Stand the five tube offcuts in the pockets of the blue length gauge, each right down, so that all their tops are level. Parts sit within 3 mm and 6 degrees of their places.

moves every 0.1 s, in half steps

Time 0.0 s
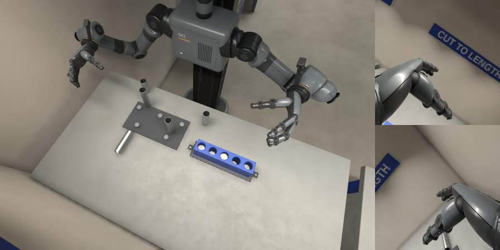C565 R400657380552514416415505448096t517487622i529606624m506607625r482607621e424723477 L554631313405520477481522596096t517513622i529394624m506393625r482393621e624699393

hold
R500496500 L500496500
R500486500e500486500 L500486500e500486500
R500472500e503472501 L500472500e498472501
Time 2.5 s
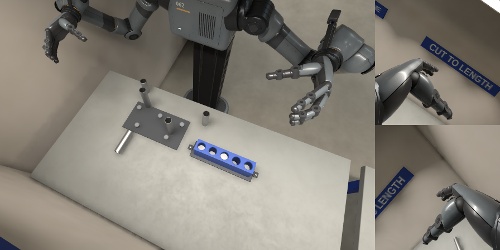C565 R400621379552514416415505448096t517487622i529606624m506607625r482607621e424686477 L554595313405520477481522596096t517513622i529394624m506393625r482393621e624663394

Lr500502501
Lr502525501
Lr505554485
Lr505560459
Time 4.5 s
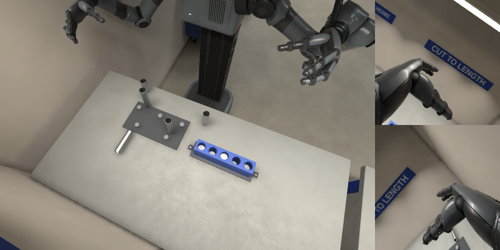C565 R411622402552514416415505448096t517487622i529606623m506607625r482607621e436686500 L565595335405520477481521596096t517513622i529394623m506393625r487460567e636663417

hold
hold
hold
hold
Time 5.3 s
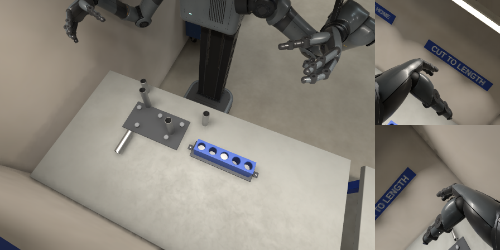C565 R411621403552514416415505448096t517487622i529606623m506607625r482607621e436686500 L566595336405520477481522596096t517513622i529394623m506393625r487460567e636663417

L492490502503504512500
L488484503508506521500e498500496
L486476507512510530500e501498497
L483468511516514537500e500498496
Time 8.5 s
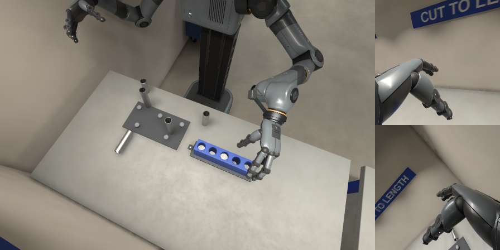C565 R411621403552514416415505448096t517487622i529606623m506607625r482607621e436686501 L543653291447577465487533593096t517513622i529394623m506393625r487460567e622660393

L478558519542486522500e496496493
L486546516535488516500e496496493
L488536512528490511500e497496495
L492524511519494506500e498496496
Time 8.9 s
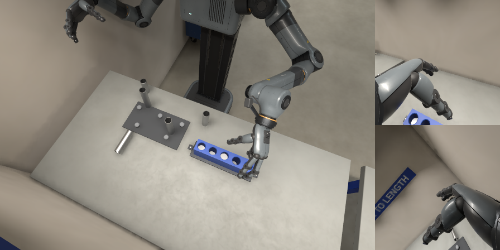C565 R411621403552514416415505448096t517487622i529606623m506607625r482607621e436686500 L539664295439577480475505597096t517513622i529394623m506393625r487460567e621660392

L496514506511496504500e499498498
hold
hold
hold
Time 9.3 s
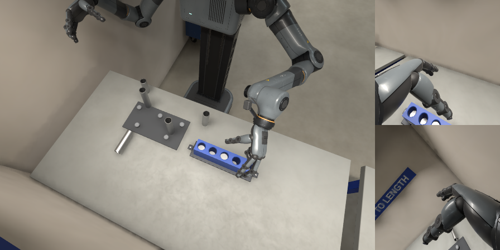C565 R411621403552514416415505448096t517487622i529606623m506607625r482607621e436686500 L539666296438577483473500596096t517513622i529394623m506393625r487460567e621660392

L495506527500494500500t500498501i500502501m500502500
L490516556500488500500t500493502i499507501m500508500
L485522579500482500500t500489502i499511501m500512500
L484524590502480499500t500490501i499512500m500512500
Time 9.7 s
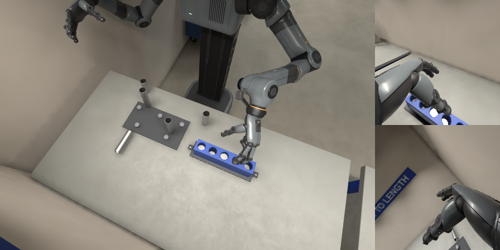C565 R411621403552514416415505448096t517487622i529606623m506607625r482607621e436686500 L536669308440577477464500593085t517505624i528404625m506402625r487460567e622664397

L482526596502478499500t500488500i499511500m500512500e505528533
L481528598502478499500t500490500i499512500m500512500e501526529
L479530599501478497500t500490500i499505500m500510500e494528525
L479530599502476499500t500495500i500505500m500505500e488530521
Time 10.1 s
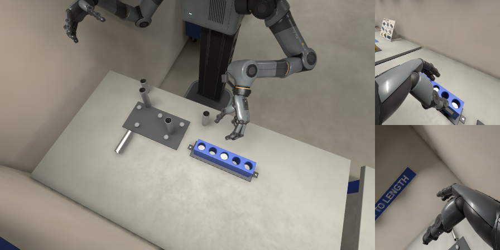C565 R411621403552514416415505448096t517487622i529606623m506607625r482607621e436686500 L533675329446577467448500586060t517492624i527415625m506416625r487460567e623670403

L479530599502476499500t500496500i500503500m500503500
L479532599504478498500t500497500
L478534597504478498500m500502500r500500499
L479536590502478499500t500489499i500506500m500507499r500500497e456548519
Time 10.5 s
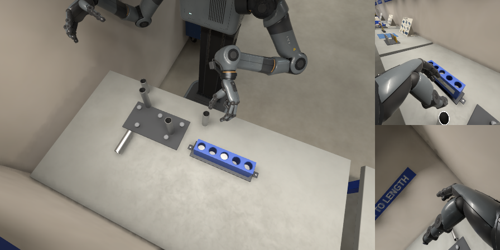C565 R411621403552514416415505448096t517487622i529606623m506607625r482607621e436686501 L529682350453578459434500575054t517489624i527418625m506418625r487460567e617678407

L479540575502480499500t500499500i500501500m500501500r500500499e447560537
L478544560502484499500i500499500m500499500r500500501e443562552
L482544536501488497500e452548552
L486540516501490497500m500498500e464534544
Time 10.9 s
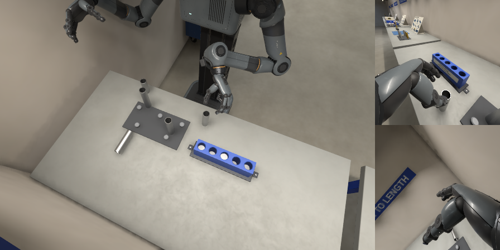C565 R411621403552514416415505448096t517487622i529606623m506607625r482607621e436686500 L525690360458578454426501568052t517488624i527418625m506419624r487460567e607689416

L493524504502494499500e479518526
L497508499
hold
hold
hold
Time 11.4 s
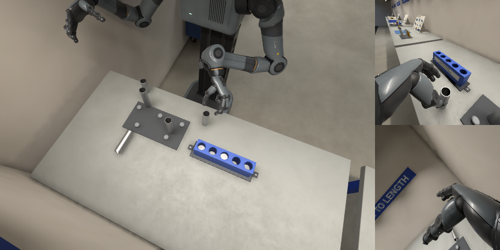C565 R411621403552514416415505448096t517487622i529606623m506607625r482607621e436686500 L524692360459579454425500566053t517488624i527418625m506418624r487460567e604692420

hold
hold
L496516495e493508517
L490532489e487514528
L487542486e488510521
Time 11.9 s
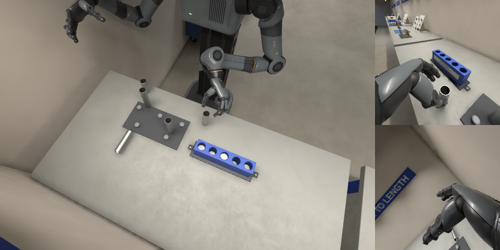C565 R411621403552514416415505448096t517487622i529606623m506607625r482607621e436686500 L523696359459579454425500566053t517488624i527418625m506418624r487460567e603693423

L486544485t500498500i500502500m500502500e493504508
L488540488t500495500r500500499e496500502
L491530491t500498500r500500499
L496516495t500495500i500503500m500503500
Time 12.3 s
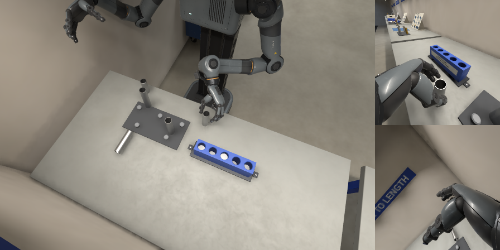C565 R411621403552514416415505448096t517487622i529606623m506607625r482607621e436686500 L520704356459579454425500566049t517485624i527420625m506420624r487460566e602694424

Lt500501500i500501500m500501500r500500501
Lr500500501
Lt500498500i500503500m500502500
Lt500492500i499508500m500508500
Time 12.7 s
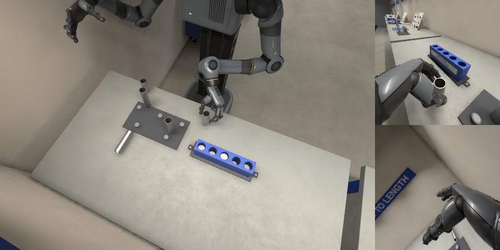C565 R411621403552514416415505448096t517487622i529606623m506607625r482607621e436686500 L520705356459579454425500566045t517484624i526422625m506422624r487460567e602694424

Lt500488500i499512500m500512500
Lt500489500i499511500m500512500
Lt500498499i500500499m500499500r500500499
Lt500494498i500500499m500499499r500500497
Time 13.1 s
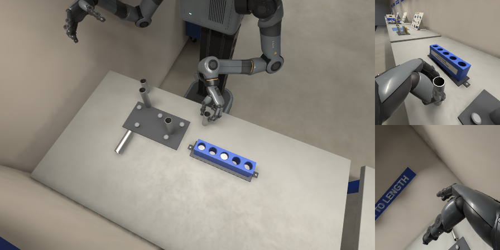C565 R411621403552514416415505448096t517487622i529606623m506607625r482607621e436686500 L520705356459579454425500566029t517476624i526431625m506430625r487460567e602694424

Lt501487496i500503499m500502498
Lt501486496i500505499m500505498r500500497
Lt501485496i499510498m500509497r500500497
Lr500500497
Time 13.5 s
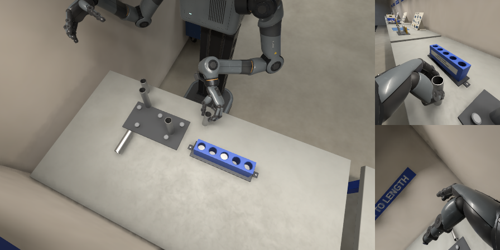C565 R411621403552514416415505448096t517487622i529606623m506607625r482607621e436686500 L520705356459579454425500566024t517472622i526431624m506430624r487460562e602694424

Li499510498r500500497
Lr500500497
Lm500508498
L500496500r500499497
L501482497
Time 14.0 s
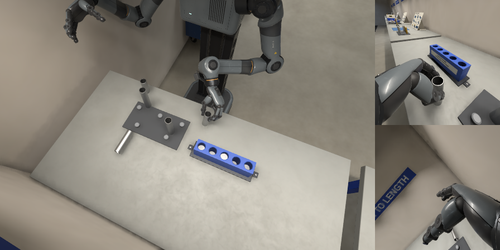C565 R411621403552514416415505448096t517487622i529606623m506607625r482607621e436686500 L520705356459579454425500566024t517473623i525432624m506431624r487459559e602694424

L499464494
L498448483502506499500t502485496r500499499
L497438470502514499500e494490461
L494434452501522497500
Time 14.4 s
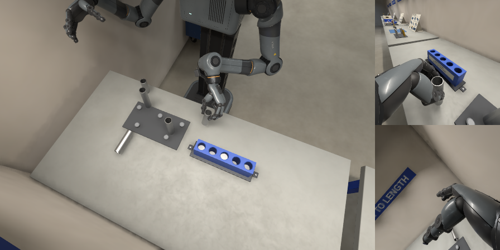C565 R411621403552514416415505448096t517487622i529606623m506607625r482607621e436686500 L520695353457579457429500570024t516473623i525432624m506431624r487458557e600693419

L492434433501526497500
L489440418503528496500
L487450413501530497500e495472440
L488460417502528499500e501470446
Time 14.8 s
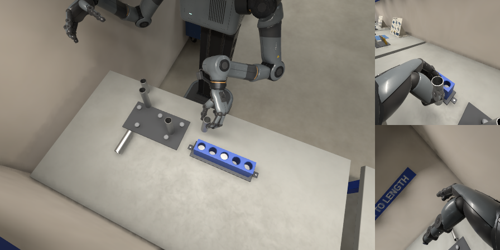C565 R411621403552514416415505448096t517487622i529606623m506607625r482607621e436686500 L517682336451581468445500583024t516473623i525432624m506431624r487458557e598688406

L491468422502524499500e498474454
L492480433500520500500e498478463
L492494446499516498500
L495508467
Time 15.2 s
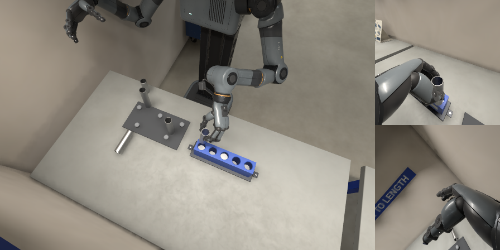C565 R411621403552514416415505448096t517487622i529606623m506607625r482607621e436686501 L515678322448582477458499591024t516473623i525432624m506431624r487458557e598683398

L498514483500504500500
L499510494
hold
hold
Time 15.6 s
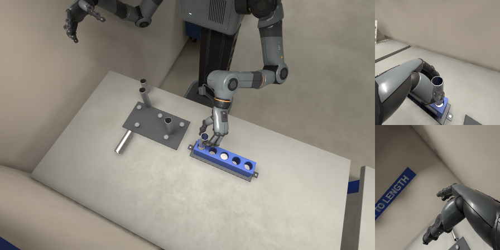C565 R411621403552514416415505448096t517487622i529606623m506607625r482607621e436686500 L514680320448582478460499592024t516473623i525432624m506431624r487458557e598683398

Lt503485496r500499500
hold
hold
hold
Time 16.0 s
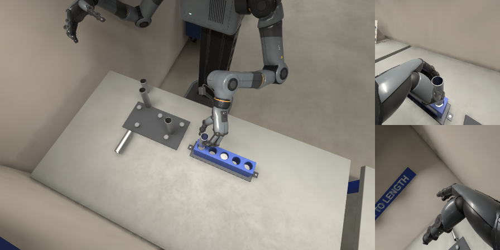C565 R411621403552514416415505448096t517487622i529606623m506607625r482607621e436686500 L514680320448582478460499592024t517473623i525432624m506431624r486457557e598683398

L499508498
L497516495
L498518496
L499518498
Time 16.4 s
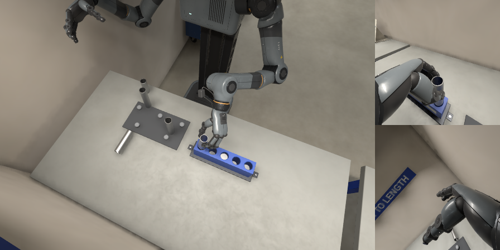C565 R411621403552514416415505448096t517487622i529606623m506607625r482607621e436686500 L514684319448582478460499592024t517473623i525432624m506431624r486457557e598684399

L500518500
L500518500
hold
hold
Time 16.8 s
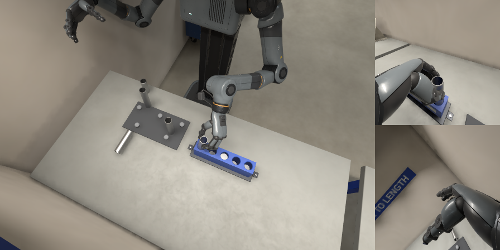C565 R411621403552514416415505448096t517487622i529606623m506607625r482607621e436686500 L514687319448582478460499592024t517473623i525432624m506431624r486457557e598684400

hold
L499506507495500498500
L496512511489500496500
L496520511489500496500
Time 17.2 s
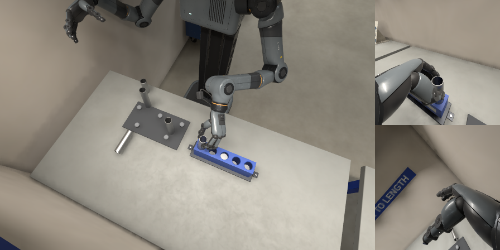C565 R411621403552514416415505448096t517487622i529606623m506607625r482607621e436686500 L513689320449582474460505592024t517473623i525432624m506431624r486457557e599685401

L499522507493500499500
L499522503
L500518500e506500504
L500510500
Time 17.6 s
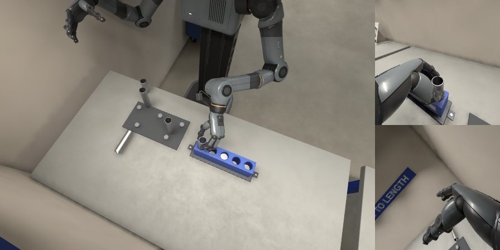C565 R411621403552514416415505448096t517487622i529606623m506607625r482607621e436686500 L513693320449581472460507591024t517473623i525432624m506431624r486457557e600686404

hold
hold
Lt501493499i500504499m500504499
Lt500501500i500501500m500501500
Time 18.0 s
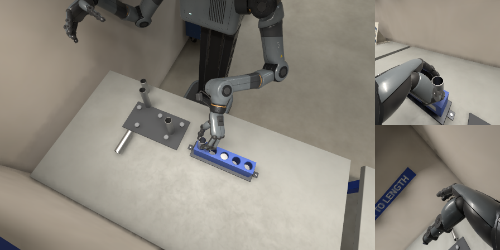C565 R411621403552514416415505448096t517487622i529606623m506607625r482607621e436686500 L513693320449581472460507591025t517474623i525432624m506431624r486457557e600686404

Li500499500m500499500
Lt500501500i500498500m500498500
Lt500501500i500498500m500497500
Lt500502500i500497500m500497500
Lt500503500i500497500m500497500
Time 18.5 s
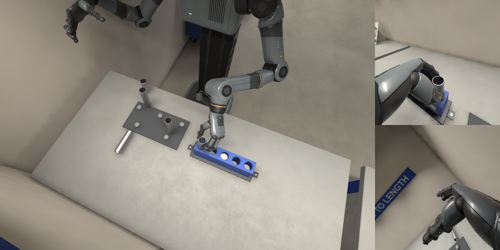C565 R411621403552514416415505448096t517487622i529606623m506607625r482607621e436686500 L513693320449581472460506592032t517477623i526428625m506427624r486457557e600686404

Lm500499500
L500500500t500503500m500499500r500502504
Li500499500r500502506
Lr500502507
Lt500502500r500501505
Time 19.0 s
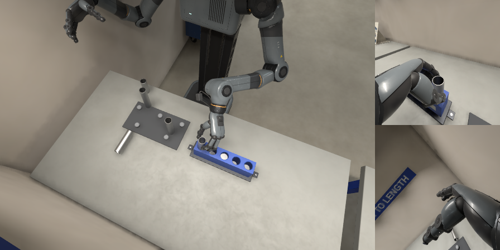C565 R411621403552514416415505448096t517487622i529606623m506607625r482607621e436686500 L513693320449581472460506592036t517479623i526427625m506426624r487459562e600686404

Lr500501504
hold
hold
L504482505t500503500i500497500m500497500
